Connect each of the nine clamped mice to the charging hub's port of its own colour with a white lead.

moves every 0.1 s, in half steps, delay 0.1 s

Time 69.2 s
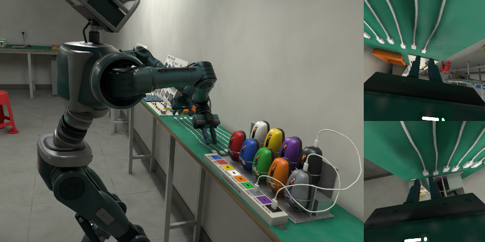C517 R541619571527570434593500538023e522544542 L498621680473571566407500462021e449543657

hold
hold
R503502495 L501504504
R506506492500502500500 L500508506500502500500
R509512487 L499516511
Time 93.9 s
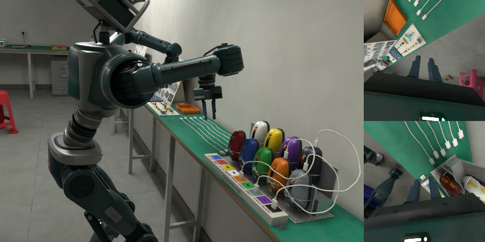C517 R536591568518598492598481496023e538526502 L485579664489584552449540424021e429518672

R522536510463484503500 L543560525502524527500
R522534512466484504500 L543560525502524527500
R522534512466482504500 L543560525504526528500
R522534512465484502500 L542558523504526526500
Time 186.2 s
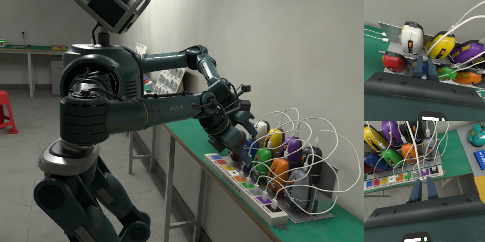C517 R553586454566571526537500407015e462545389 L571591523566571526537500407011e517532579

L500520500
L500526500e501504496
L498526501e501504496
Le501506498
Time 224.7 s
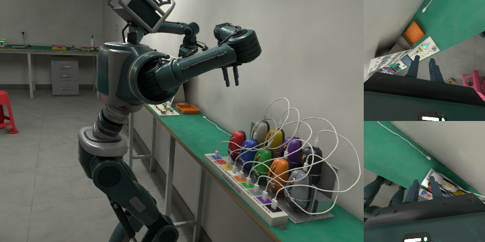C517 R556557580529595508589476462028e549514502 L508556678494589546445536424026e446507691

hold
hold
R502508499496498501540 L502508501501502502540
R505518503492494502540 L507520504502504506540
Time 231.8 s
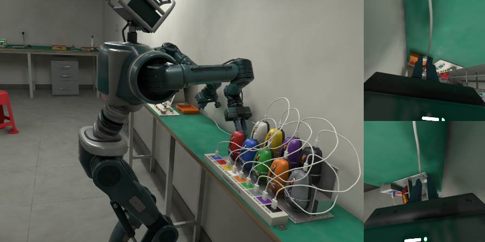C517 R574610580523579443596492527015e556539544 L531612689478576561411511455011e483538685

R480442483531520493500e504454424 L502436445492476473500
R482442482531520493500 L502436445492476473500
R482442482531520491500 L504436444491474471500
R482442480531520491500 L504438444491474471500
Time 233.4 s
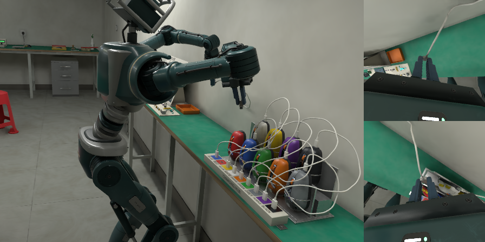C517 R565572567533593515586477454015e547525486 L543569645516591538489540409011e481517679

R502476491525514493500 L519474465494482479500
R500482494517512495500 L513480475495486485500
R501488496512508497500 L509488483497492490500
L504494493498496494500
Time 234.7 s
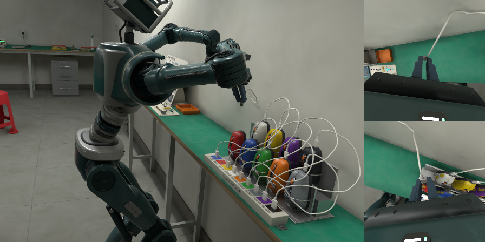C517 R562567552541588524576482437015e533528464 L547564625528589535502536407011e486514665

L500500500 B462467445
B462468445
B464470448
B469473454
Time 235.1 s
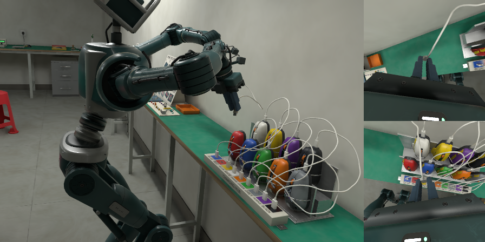C517 R550567515544588519565483426015e507528433 L546563590533589531488537408011e492513639

R501500502 B475477463
B482483473
B490491485
hold
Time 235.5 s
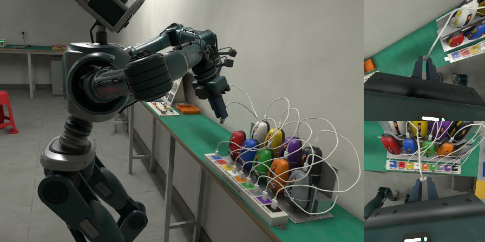C517 R537567490546588514556483419015e485528414 L542563565536589528477537410011e494513620

hold
hold
hold
hold
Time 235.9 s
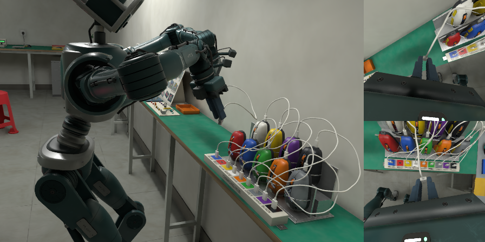C517 R536567489546588513556482419015e484528413 L542563564536589527476537410011e494514619

hold
hold
R501502498 L503502495499498498500
R503506495502502499500 L507506489496494495500
R506512492505504496500 L513512481493490490500
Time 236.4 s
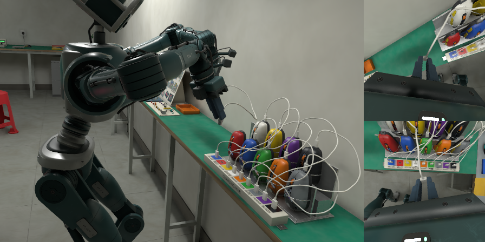C517 R536567489546588513556482419015e484529412 L542563564537589527477537410011e494514619

R508516491507504496500 L518516476489486484500
R511518488508506493500 L522520468486482481500
R514520485510506493500 L527524465485480479500
R514522485510506493500 L528526462485478477500
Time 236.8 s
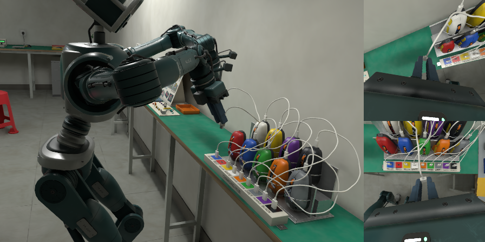C517 R537570487548586515553484417015e481532410 L545566560542587525487533406011e496515616

R514522485510506493500 L528524462485478477500
R514524483510508493500 L528524462485478477500
R514522483510508493500 L528524462485478477500
R514522483510508493500 L528524462485478477500
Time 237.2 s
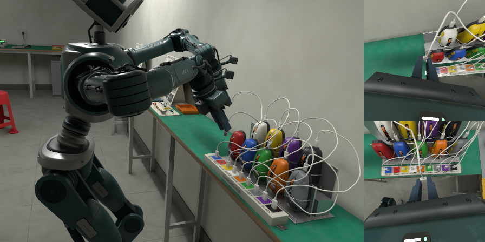C517 R541575484554582519548488413015e477536407 L551572551553582524509522403011e500519609

R514522485510506493500 L529526464485478477500e513514461
R512524484510506493500 L532530474485480479500
R514522483510508493500 L532536480486482481500
R514522485510508493500 L529542491489484484500
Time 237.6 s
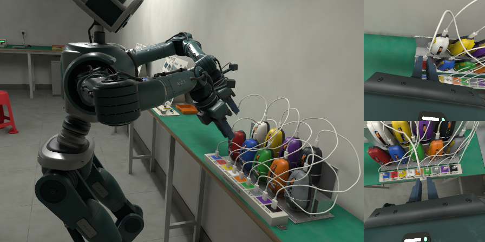C517 R544579480559577522543493410015e472541404 L558577544561575525527509404011e503522601

R514522485511508495500 L525542499492488488500
R512520484511506495500 L518538503496494493500
R509516487508504493500 L511530503497498497500
R506512492505504494500 L505520503
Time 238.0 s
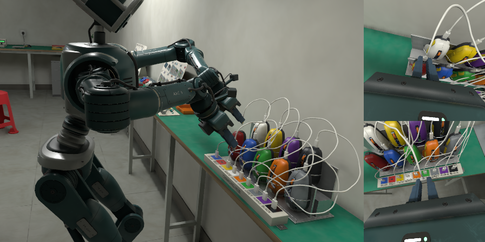C517 R546583477563574524539497408015e468544402 L562585543565571526536501407011e505528599

R505508494503502497500 L502512501
R503504497502502499500 L500506500
L500502500
hold
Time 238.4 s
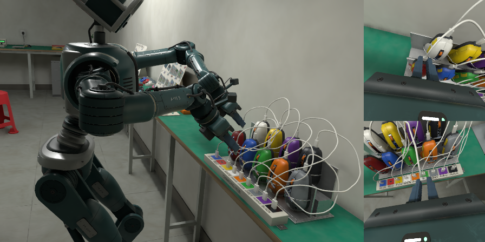C517 R548586476566571526536500407015e466545402 L563589543566571526536500407011e505530599

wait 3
R501498502
hold
R502500501
hold
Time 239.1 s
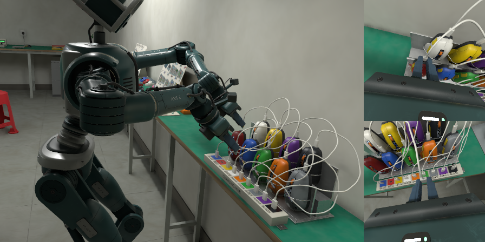C517 R548586476566571525536500407015e466545402 L563589544566571526536500407011e505530599

R500500500
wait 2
L500502500
L499506498
L498510499501498498500
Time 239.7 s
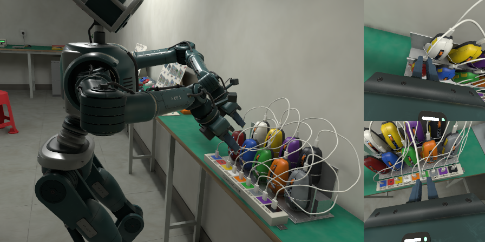C517 R548586476566571525536500407015e467545402 L563589544566571526536500407011e505530599

L498512499
L498516501500500500500
L500518500e501502496
L500518500
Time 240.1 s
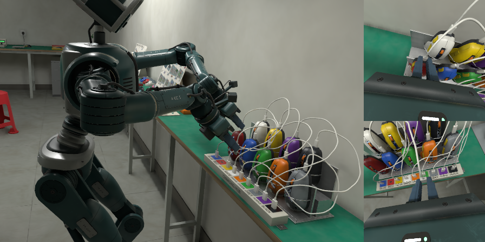C517 R548586476566571525536500407015e467545402 L563591543566570526537500407011e506532598

L500520500
L498526501
L498526501
hold
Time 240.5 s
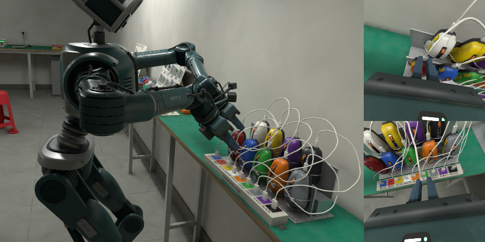C517 R548585476566571525536500407015e467545402 L563593543567569526537500407011e506532597

L500514500
L500506500
L500502500
L500496500
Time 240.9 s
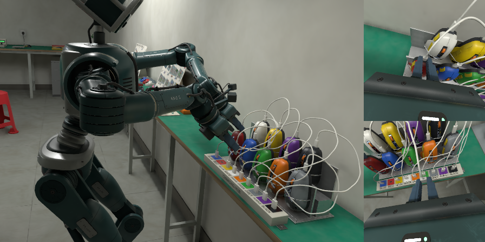C517 R548586476566571525536500407015e467545402 L563593543567569526537500407011e506532597

hold
hold
L500496500500500500515
hold
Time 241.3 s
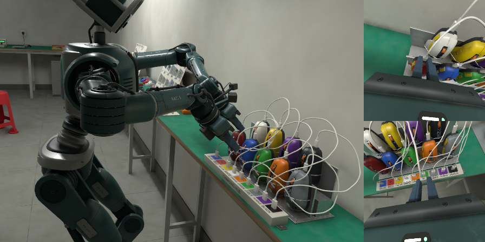C517 R548586476566571525536500407015e467545402 L563593543566571526537500407011e506532598

hold
hold
L500500500
L496496499
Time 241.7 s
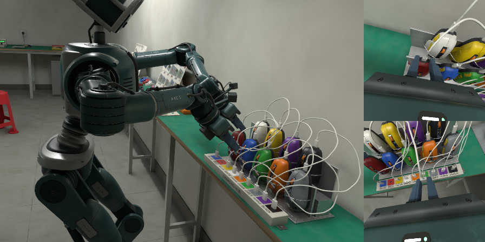C517 R548586476566571525536500407015e467545402 L563593543566571526537500407026e506532598

L489488497
R501502502 L479480494
R498502507 L473472493
R495506518 L465466502
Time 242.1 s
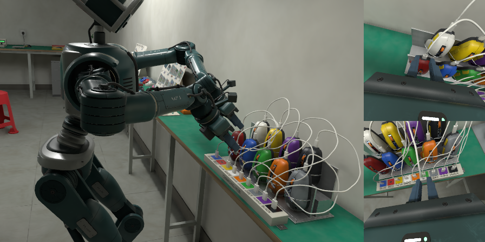C517 R548586476566571525536500407015e467545402 L561590543566571526537500407026e505530598

R491512534 L459464516
R486520558 L458468540e485470542
R482524574 L459472558e480470558
R478528588e583486542 L462478576e474476574
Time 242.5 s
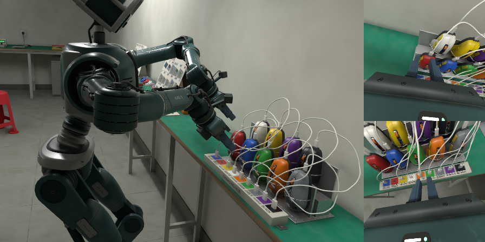C517 R546589485566571525536500407015e473544404 L552582547566571526537500407026e503525603

R477532592e594490556 L462480582e468482582
R478530594e597498567 L461480587e461484587
R478532594e595504574 L461480587
R482532593 L462480589
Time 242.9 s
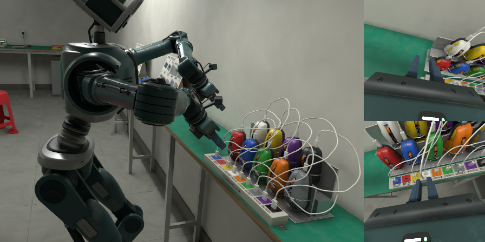C517 R541595504566571526536500407015e491542415 L544578564566570526536499407026e497521620

R492532584 L463480586
R505536574 L461480587
R519536563 L462480584
R529538548 L461480587e419506578
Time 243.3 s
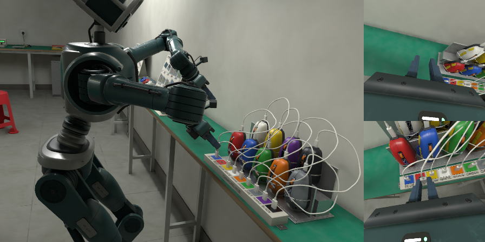C517 R540603521565571525536500407015e507546432 L535574582566570526537500407026e485520638

R531538533e521518535 L464480584e413510574
R524534518e511514522 L466480575e417516564
R514528511e506512513 L471486563e428522553
R507520502 L478490546500500500500e444518536
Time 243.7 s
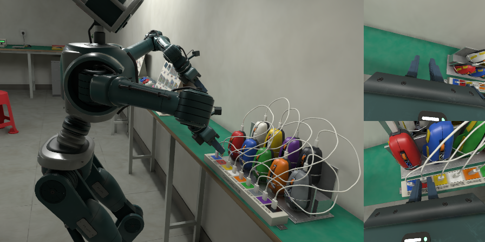C517 R546610527566571526536500407015e512550441 L528569599566570526537500407026e467523653

R502514501 L486494531
L494496516
hold
hold
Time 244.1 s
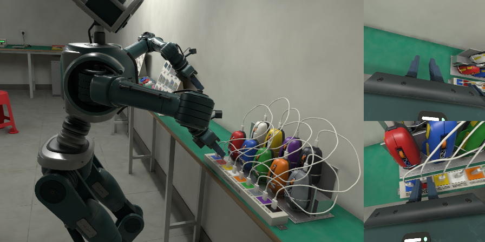C517 R546612528566571526536500407015e513552442 L525568605566570526536500407026e458526659

hold
R500500500499500498500
R500502500
R500506500
R499510498502500499500
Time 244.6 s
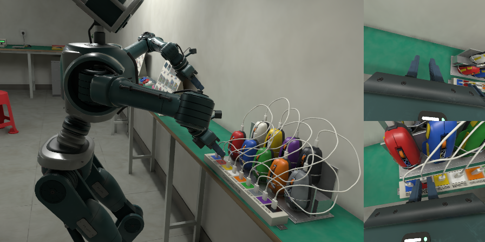C517 R546612528566571525536500407015e513552442 L525568605566570526537500407026e458526659

R499514498
R498516499
R498516501
R498516501
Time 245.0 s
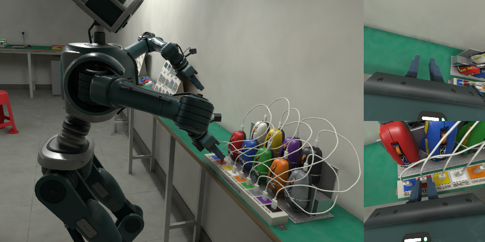C517 R546615527567570526536500407015e512554442 L525568605566570526537500407026e458526659

R498520499
R498524499 L500500500
R498526499
R498524499
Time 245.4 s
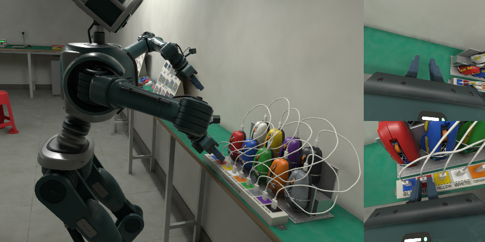C517 R546617528568569527536500407015e512556442 L525568604566570526537500407026e458526659

R498512499
R498506499
R500500500
R500496500
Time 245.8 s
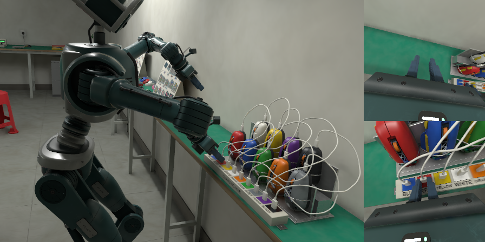C517 R546617528567569526536500407015e512556442 L525568605566570526537500407026e458526659

R500494500
hold
hold
R500500500
hold
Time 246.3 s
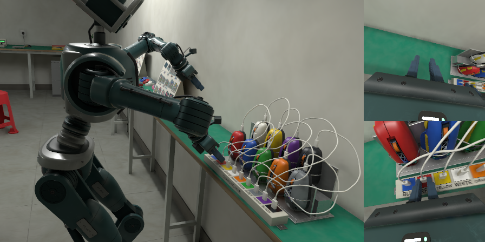C517 R546617528566571526536500407015e512556442 L525568605566570526537500407026e458526659

R500500500500500500500
hold
R500500500500500500513
hold
hold
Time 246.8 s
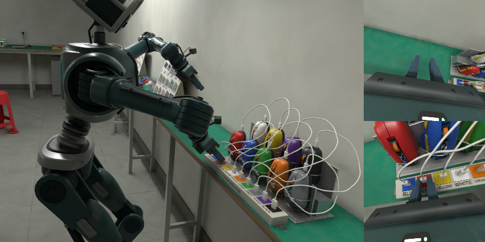C517 R546617528566571526536500407018e512556442 L525568605566570526537500407026e458526659

hold
R498498499
R493490496
R486480494
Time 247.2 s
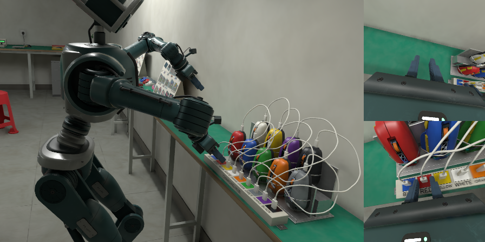C517 R546617528566571526536500407028e512556442 L525568605566570526537500407026e458526659

R476470488
R471460481
R471450467
R476442453e471460452
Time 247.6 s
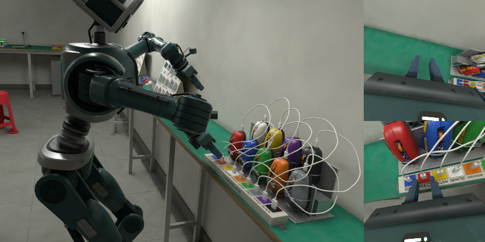C517 R542611525566570526536500407028e511553439 L525568605566570526537500407026e458526659

R482438439
R489432428
R496430422
R501434425
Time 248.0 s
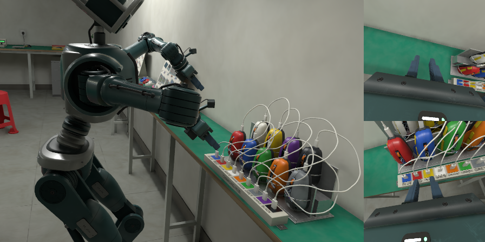C517 R538598513566570526536500407028e502545425 L525568605566570526537500407026e458526659

R500442431
R499452442
R500466458
R501480477
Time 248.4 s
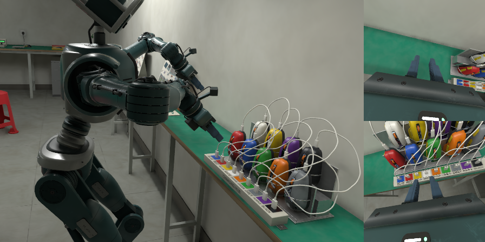C517 R537586499566570526536500407028e486541411 L525568605566570526537500407026e458526659

R501490489
hold
R500500500
hold
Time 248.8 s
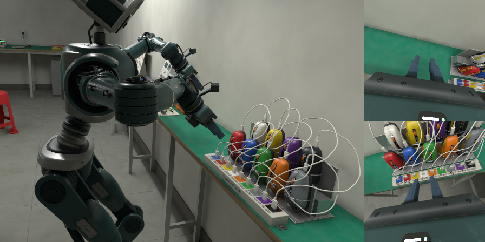C517 R537583496566570526536500407028e482541409 L525568605566570526537500407026e458526659

hold
hold
hold
hold
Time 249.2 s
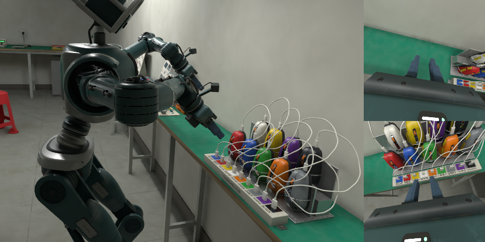C517 R537583496566570526536500407028e482541409 L525568605566570526537500407026e458526659

hold
hold
hold
hold
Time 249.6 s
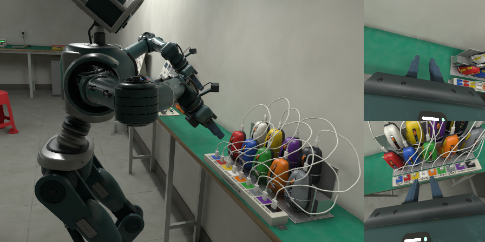C517 R537583496566570526536500407028e482541409 L525568605566570526537500407026e458526659

done
